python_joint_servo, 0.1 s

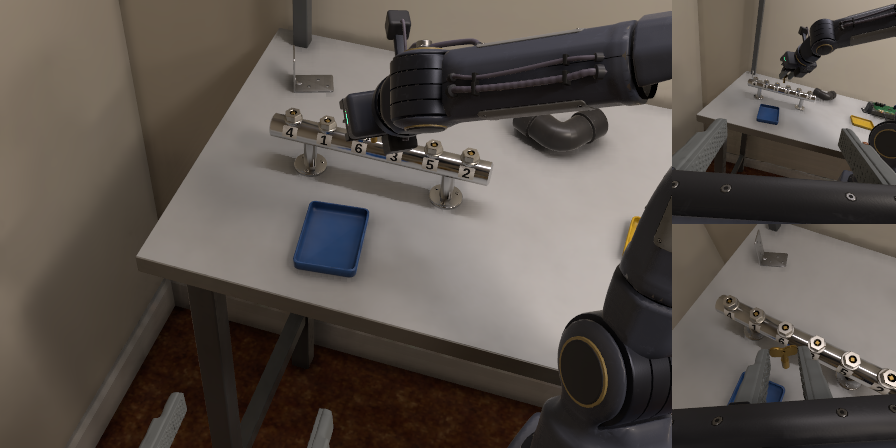R joints 50 -6 37 118 -65 45 -99, 394 -443 147, 35 -56 -75, -85 -53 0, 27. L joints 2 2 1 119 65 71 70, 360 47 255, 9 -98 -18, -99 -12 13, 110. Torso joints 429. Camera 185 394 894, 20 -65 -73, -95 -31 2
right.servo_j([0.870, -0.104, 0.638, 2.058, -1.128, 0.794, -1.731])
right.gripper.move(0.027)
left.servo_j([0.032, 0.032, 0.021, 2.078, 1.142, 1.233, 1.224])
left.gripper.move(0.110)
torso.move(0.429)

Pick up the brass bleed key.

right.servo_j([0.837, 0.043, 0.690, 1.953, -1.271, 0.925, -1.591])
right.gripper.move(0.000)
